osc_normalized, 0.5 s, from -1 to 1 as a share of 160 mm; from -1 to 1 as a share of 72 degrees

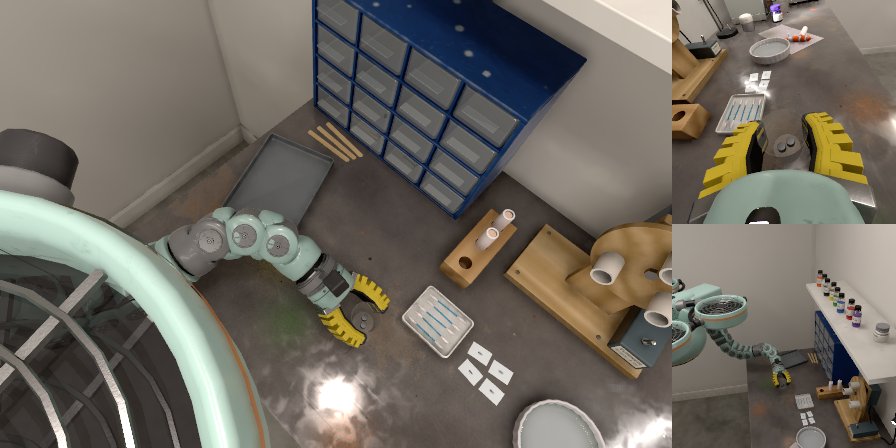R 292 -476 78, -55 -71 -43, -80 60 1, 41. Camera 170 -402 699, 42 -4 -91, -2 -100 4

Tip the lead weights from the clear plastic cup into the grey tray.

[0.595, 0.282, 0.042, -0.002, -0.106, 0.195, 0.19]
